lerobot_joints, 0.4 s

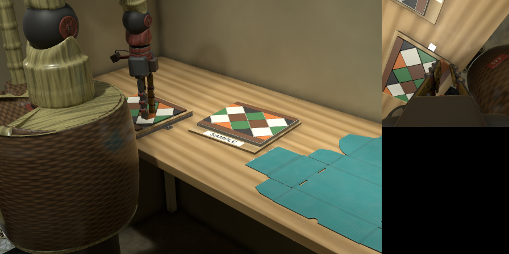R joints -25 -2 51 121 -4 11 71, 311 125 80, 0 -1 -100, -68 -73 1, 24. Torso joints 285. Base. Camera -281 -1201 709, 44 79 -43, 86 -51 -5
{"j1.pos": -24.5, "j2.pos": -2.4, "j3.pos": 50.8, "j4.pos": 120.7, "j5.pos": -3.6, "j6.pos": 10.9, "j7.pos": 71.1, "grip.pos": 19, "t1.pos": 284.7, "forward.pos": 0.0, "left.pos": 0.0, "turn_left.pos": 0.0}

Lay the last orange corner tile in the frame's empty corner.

{"j1.pos": -27.1, "j2.pos": 0.2, "j3.pos": 52.9, "j4.pos": 118.8, "j5.pos": 2.1, "j6.pos": 7.7, "j7.pos": 58.5, "grip.pos": 11, "t1.pos": 284.7, "forward.pos": 0.0, "left.pos": -0.2, "turn_left.pos": 0.0}
